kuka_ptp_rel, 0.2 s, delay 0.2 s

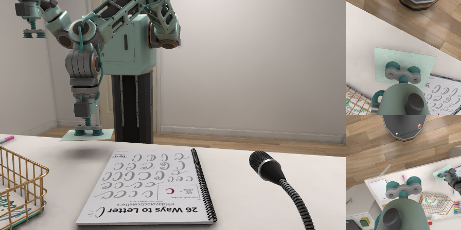R joints 146 21 56 111 61 -44 -4, 453 -135 314, 0 0 -100, 0 100 0, 40. L joints 112 1 32 78 35 -32 2, 610 116 48, 0 -1 -100, -19 98 -1, 0. Torso joints 592. Camera 1171 437 264, -96 -15 -26, -15 99 1

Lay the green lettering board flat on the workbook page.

L: PTP_REL {A1 -0.86, A2 1.66, A3 -3.74, A4 -5.69, A5 -1.37, A6 -4.43, A7 -4.55}
